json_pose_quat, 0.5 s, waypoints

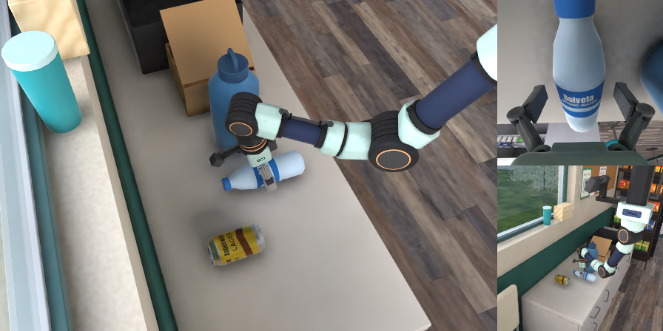R 335 -220 37, -21 0 -98, -1 -100 0, 96. Camera 597 378 992, -20 -54 -82, -94 35 0
{"arm": {"position": [0.335, -0.220, 0.037], "rotation": [0.002, -0.995, 0.002, 0.103], "gripper": 0.096}}

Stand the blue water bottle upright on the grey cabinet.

{"arm": {"position": [0.335, -0.220, 0.025], "rotation": [0.002, -0.990, 0.003, 0.138], "gripper": 0.041}}
